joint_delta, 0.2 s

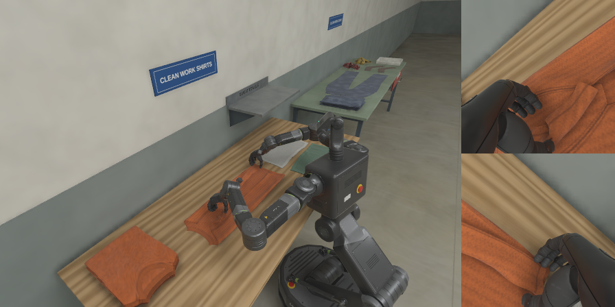R joints 98 15 -95 85 -120 66 -119, 589 27 36, -4 -1 -100, 96 27 -4, 51, tips 15 14 125, 21 79 125, 4 80 125, -13 79 122, -27 81 109. L joints 113 100 -106 124 62 -65 48, 395 463 43, -5 -1 -100, -95 -32 5, 50, tips 15 -14 124, 21 -80 125, 4 -79 125, -12 -80 122, -27 -82 109. Torso joints 191. Base. Camera -501 1002 1045, 69 -49 -53, -60 -80 -5

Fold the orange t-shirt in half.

R504483506463545518462499t500500500i500501500m500500500r500499501l500500500 L498475503479528478505501t500500500i500500500m500501500r500500500l500500500 B500500500
